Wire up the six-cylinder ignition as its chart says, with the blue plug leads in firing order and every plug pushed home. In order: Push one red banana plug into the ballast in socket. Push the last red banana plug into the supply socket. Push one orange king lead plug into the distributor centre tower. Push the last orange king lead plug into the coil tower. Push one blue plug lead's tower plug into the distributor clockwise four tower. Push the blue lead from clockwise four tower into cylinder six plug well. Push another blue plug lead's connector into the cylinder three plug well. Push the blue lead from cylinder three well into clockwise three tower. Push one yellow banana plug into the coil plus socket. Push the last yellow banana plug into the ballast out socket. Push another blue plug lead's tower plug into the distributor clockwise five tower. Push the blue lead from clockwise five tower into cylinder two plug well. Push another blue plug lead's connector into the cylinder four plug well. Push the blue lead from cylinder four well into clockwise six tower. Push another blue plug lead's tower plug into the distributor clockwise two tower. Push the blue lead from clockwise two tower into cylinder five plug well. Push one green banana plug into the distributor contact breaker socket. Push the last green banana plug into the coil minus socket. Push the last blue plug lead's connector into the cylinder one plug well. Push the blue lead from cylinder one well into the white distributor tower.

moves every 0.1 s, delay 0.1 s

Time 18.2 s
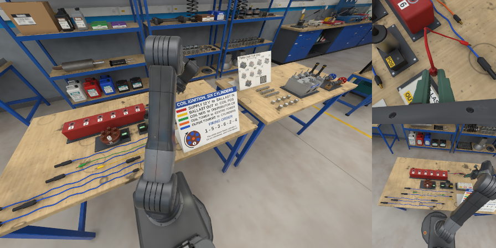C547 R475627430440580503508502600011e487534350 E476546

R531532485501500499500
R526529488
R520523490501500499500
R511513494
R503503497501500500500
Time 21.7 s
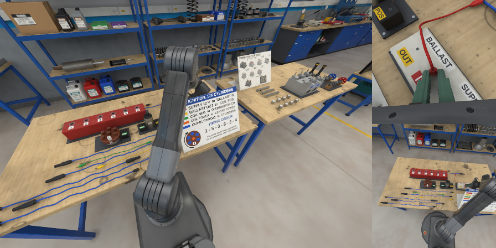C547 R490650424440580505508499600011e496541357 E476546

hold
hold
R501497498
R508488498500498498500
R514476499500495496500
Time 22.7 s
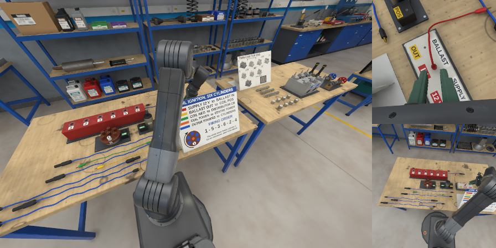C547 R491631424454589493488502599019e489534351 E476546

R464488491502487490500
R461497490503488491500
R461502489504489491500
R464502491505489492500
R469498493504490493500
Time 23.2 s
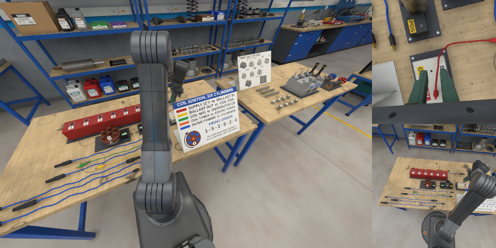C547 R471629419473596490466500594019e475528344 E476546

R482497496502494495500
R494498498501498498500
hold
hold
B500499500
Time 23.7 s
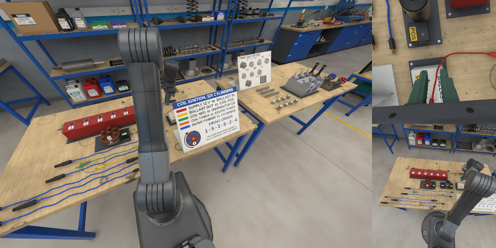C547 R466629418477597491461500592019e471527342 E476546

B501493500
B504480500
B507466500
B509455500
B510447501
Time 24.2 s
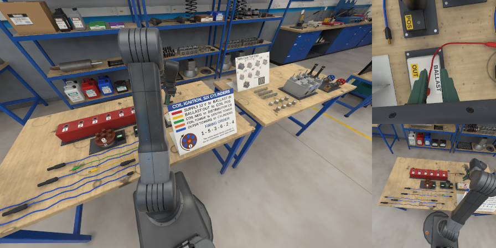C547 R467629419477597491461500592019e472527343 E476546

B511443501
B512442500
B511445500
B509453501
B507463501
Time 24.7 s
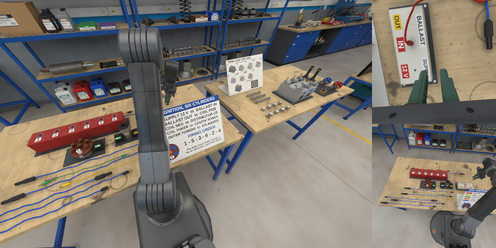C547 R466629418477597491461500592019e471527342 E475546

B505476500
B502489500
hold
hold
hold
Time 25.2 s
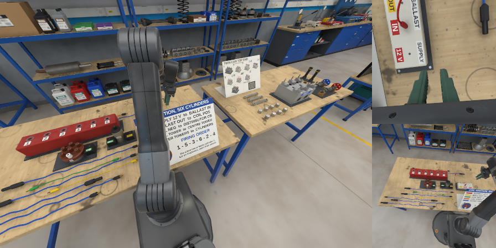C547 R466628418477597491461500592019e471527342 E476546

hold
R500500499
hold
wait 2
E507500
E529499
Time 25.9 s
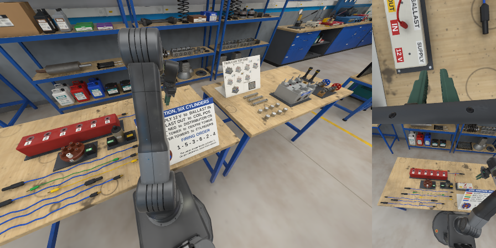C547 R466629418477597491461500592019e471527342 E476546

E561497
E594495
E617494
E625494
E615495
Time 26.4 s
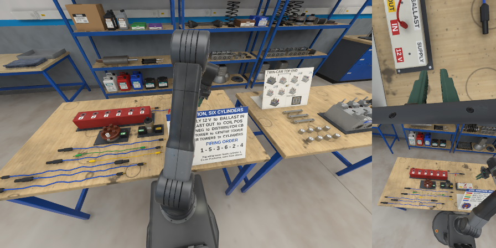C546 R546629416475597501502500600019e520527345 E499545

E589496
E554498
hold
hold
hold
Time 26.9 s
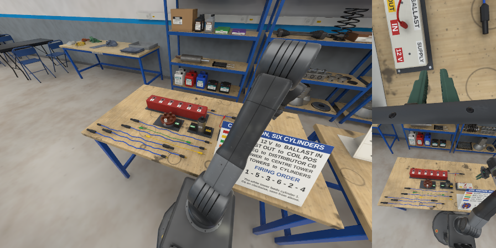C545 R612630386477597510539500592019e561528329 E521544

hold
hold
hold
R498500500499496496508
R497500501498491493500
R492502504499488490500
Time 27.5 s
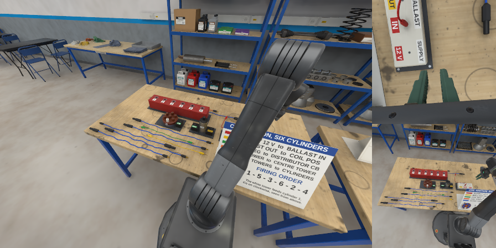C545 R613630386482598507533499594019e560527330 E522544

R489505507500487488500
R485507510501487487500
R483508512502487486500
R480509514503487486500
R479511516504486487500
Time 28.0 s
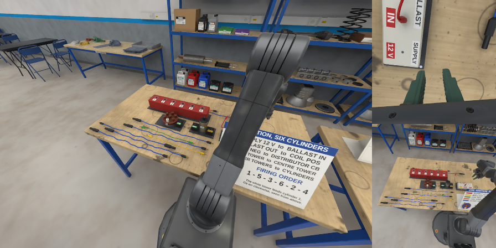C545 R605634392504600508508492599027e550524330 E522544

R478511517504486487500
R477511518503487487500
R476512520502487487500
R475512521501487488500
R475510521501487488500
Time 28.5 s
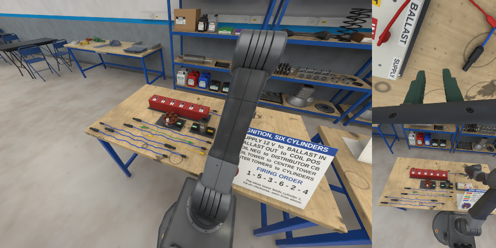C545 R592641402525596516479489597027e541524335 E522544

R476508522501487487500
R475507522500486487500
R475506523500486487500
R476504523501486487500
R477502523502486488500
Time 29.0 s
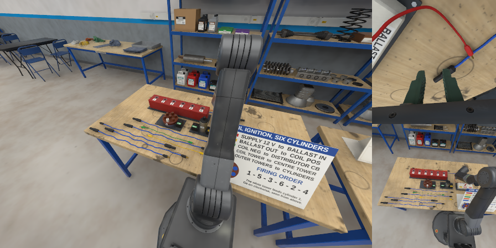C545 R579645415542587526453497588027e533527342 E522544

R479501522504487489500
R481499520505487491500
R484498515504488494500
R489498510503491496500
R495499505502495498500
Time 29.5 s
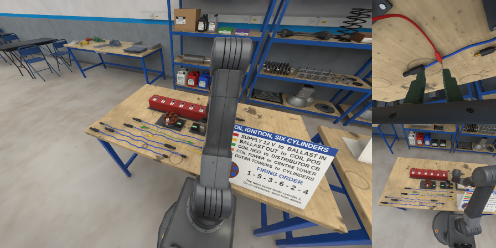C545 R569645425547578541435500576027e530529345 E522544

R499499501
hold
hold
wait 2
R501499499
R502499499
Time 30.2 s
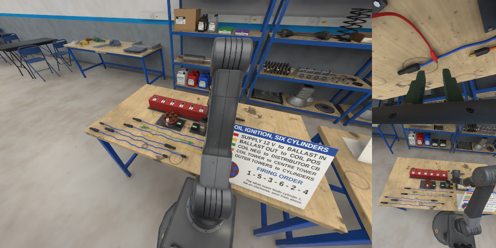C545 R569645425547578542434500575027e531529345 E522544

hold
hold
hold
R500500499499505501500
R501500499498510502500
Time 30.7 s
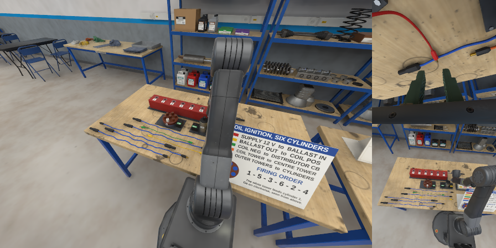C545 R569645425548578540436500577027e530529345 E522544

R500500499498514504500
R499500499498516506500
R499501499499517508500
R500502499500517508500
R501502499501517508500
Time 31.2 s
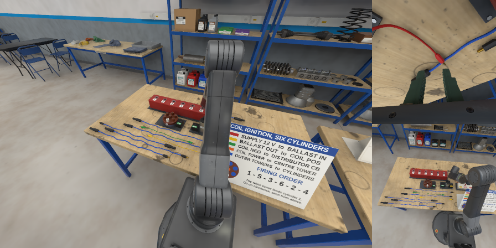C545 R569646425547585524461496592027e527531349 E522544

R501501500502517508500
R501501501504517508500
R501502501505517508500
R501503501506516508500
R501503501507516507500
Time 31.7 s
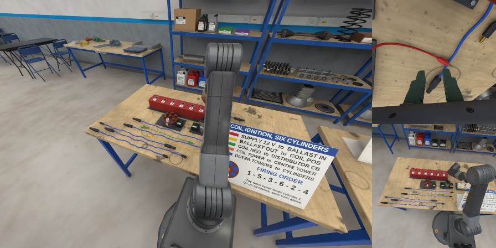C545 R570647426540590517493485599027e528533351 E522544

R501503502507516507500
R500503503508515506500
R501503503508515506500
R501503502508516506500
R502503503509516505500
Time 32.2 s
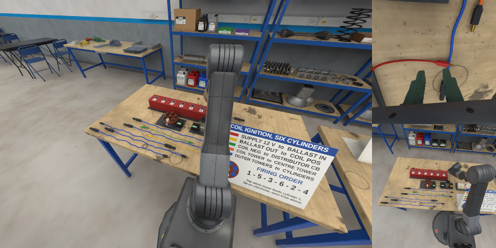C545 R570649428534592519525472593027e529534352 E522544

R502503503509516505500
R502504503508516505500
R501504504508516504500
R501504505507517504500
R502504504506517505500
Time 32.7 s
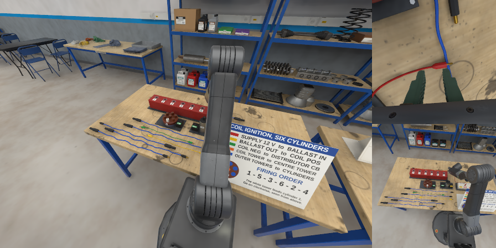C545 R571652431532592522555463575027e530536354 E522544

R503504504506517506500
R503504503506517506500
R503505503505516507500
R504505503505516507500
R504505503505517508500
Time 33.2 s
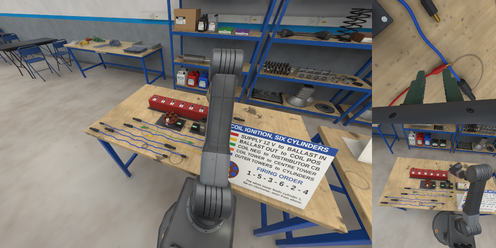C545 R573655433528593522580465549027e532538356 E522544

R504504503505516509500
R504505502505515509500
R504505501505516508500
R504505501505516508500
R503504501506515509500
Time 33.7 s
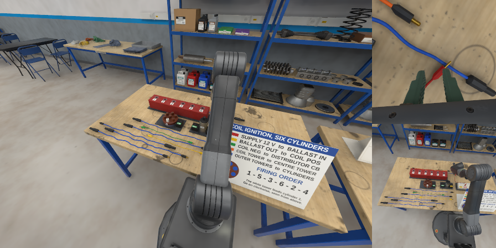C545 R575658435519595523595476519027e536541358 E522544

R503504500507515508500
R504504500507516507500
R504504500507516507500
R504504499508516507500
R504504498508516505500
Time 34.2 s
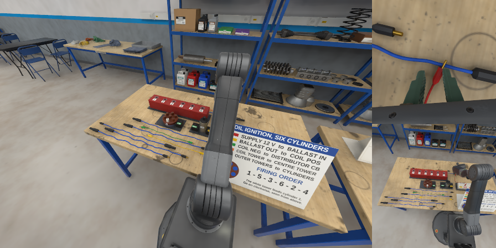C545 R577661435514594531599490487027e539541358 E522544

R503504498508516504500
R503503498509516502500
R503502498509516501500
R502502498507514500500
R501501499506512500500
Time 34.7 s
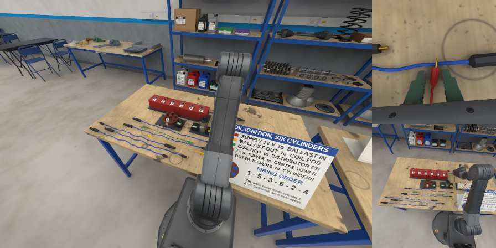C545 R579663435521589540591498458027e539541358 E522544

R501500499505510499500
R500500499504508499500
R500500499503506499500
R500499499502505499500
R500500499502504499500
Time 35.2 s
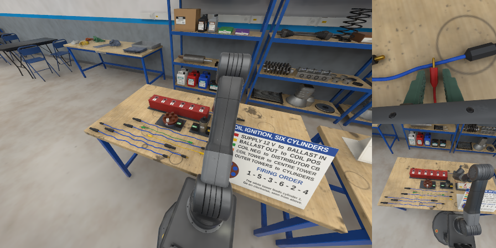C545 R579663435528586542584499445027e539541358 E522544

hold
R500500499501501500500
R499499499
hold
hold
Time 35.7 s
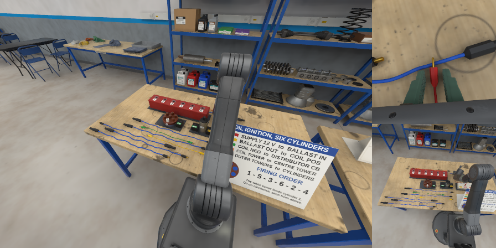C545 R579663435530585543582500443027e540541358 E522544

R500499499500500500473
hold
hold
hold
hold
hold
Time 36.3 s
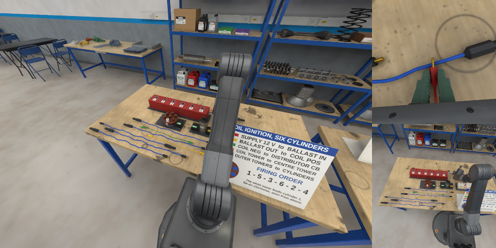C545 R579663435530585543582500443011e540541358 E522544

hold
R499496497
R497491495
R495483492
R494480491
R496487493
hold
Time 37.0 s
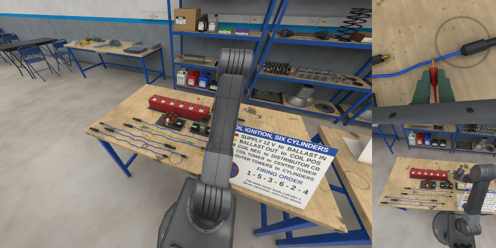C545 R577656432530585543582500443011e537536353 E522544

hold
hold
hold
R499498499
hold
hold
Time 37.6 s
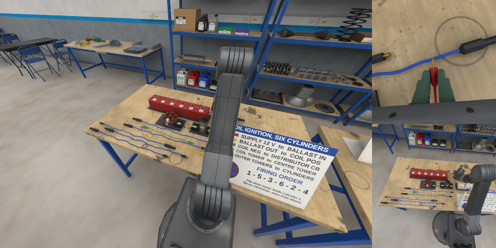C545 R577656432530585543582500443011e537536353 E522544

hold
R501499499498503501500
R501498499496506503500
R500497497493508507500
R500496494492510510500
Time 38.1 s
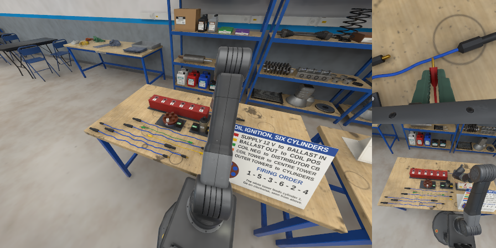C545 R577656431528589535578501437011e536536353 E522544

R501494491492511511500
R502492489492511512500
R503491487493511514500
R504490486495510515500
R505489484496509515500
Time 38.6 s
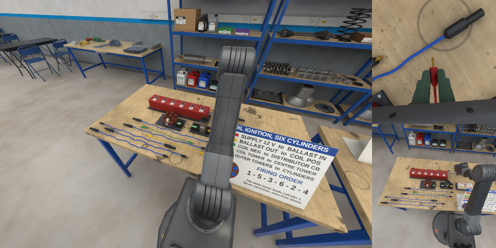C545 R578652425511598519562508422011e539535351 E522544

R505489483497509516500
R506489482497510516500
R508488480497510516500
R509488478498509516500
R509489477498509516500
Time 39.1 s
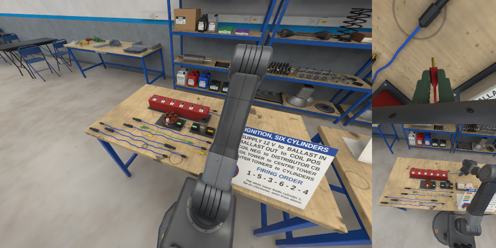C545 R582646415484598514543520412011e548533345 E522544

R509491476497509515500
R510492475497509515500
R511492474496509516500
R511493474495509516500
R510495474494508515500
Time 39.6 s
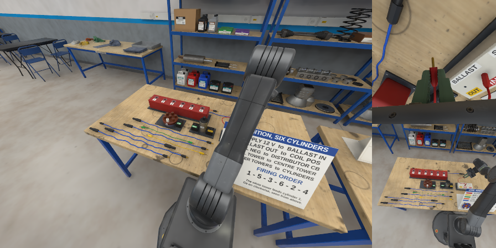C545 R588642402458590513520523405011e559533340 E522544

R510496474494508515500
R510498474494509515500
R510499474494509514500
R509500475494509514500
R508501476494509515500
